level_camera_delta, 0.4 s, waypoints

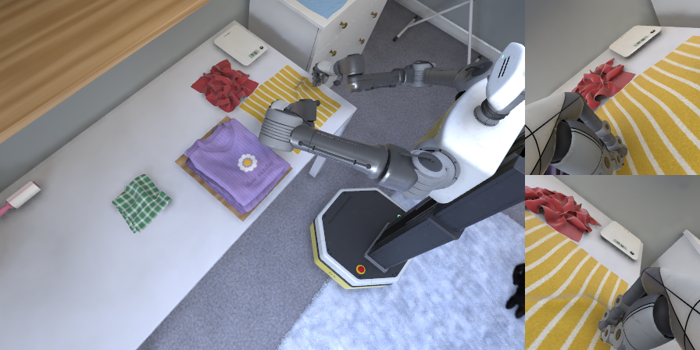R 349 1185 988, -3 100 1, -74 -3 67, 0, tips 18 49 133, 26 58 137, 6 49 132, -11 55 132. L 170 1184 788, -2 100 2, 72 3 -69, 0, tips 18 -48 132, 27 -56 136, 6 -49 133, -11 -55 131. Base. Camera 1250, 8 91 40, 100 -9 0

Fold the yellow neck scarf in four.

R500500500500500500506t498489501i502510502m500516505r500511502 L500501501500500500507t498512502i503489503m500485505r500489502 B500500500
